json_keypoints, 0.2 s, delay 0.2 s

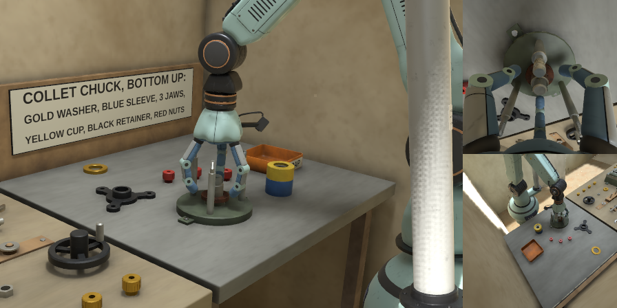R 341 112 54, -1 0 -100, -49 87 1, 71, tips 0 -43 147, 38 22 147, -38 22 146. Base. Camera -307 941 434, 57 -77 -29, -79 -61 6
{"arm": {"points": [341.8, 111.8, 174.5, 363.5, 72.7, 54.2, 318.7, 151.7, 54.7], "thumb": [0.0, -43.3, 146.6], "index": [37.5, 21.8, 146.6], "middle": [-37.8, 22.0, 146.3]}, "base": [0.0, 0.0, 0.000]}

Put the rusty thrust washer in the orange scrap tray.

{"arm": {"points": [341.1, 110.7, 163.5, 363.0, 72.4, 43.2, 318.7, 150.2, 43.7], "thumb": [0.0, -42.3, 146.6], "index": [36.5, 20.8, 146.6], "middle": [-36.7, 21.0, 146.3]}}
